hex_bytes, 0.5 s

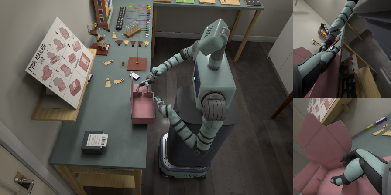R 5 1113 949, 3 12 -99, -99 11 -2, 50, tips 13 8 105, 17 70 106, 2 71 105. L 117 1175 854, -8 98 20, 34 22 -92, 24, tips 47 -87 63, 22 -121 81, 5 -127 87. Base. Camera 2042, 2 78 63, 100 -2 0

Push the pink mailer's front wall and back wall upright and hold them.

7717E781377B7FA4645F58008008008008008008038028068018057FE800800800AEF8008008008008008007F57ED7E4800800800
